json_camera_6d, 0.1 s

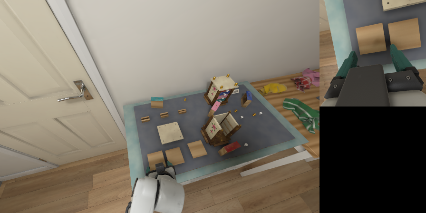R -4 279 563, -13 13 98, 97 -20 15, 85. Base. Camera 680, 0 -60 -80
{"arm": {"position": [-0.004, 0.279, 0.563], "rotation": [-0.217, -0.971, 0.103, 0.968, -0.200, 0.154], "gripper": 0.085}, "base": [0.000, 0.000, 0.000]}

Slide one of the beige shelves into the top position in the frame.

{"arm": {"position": [-0.005, 0.279, 0.563], "rotation": [-0.225, -0.969, 0.107, 0.966, -0.207, 0.155], "gripper": 0.085}, "base": [0.000, 0.000, 0.000]}
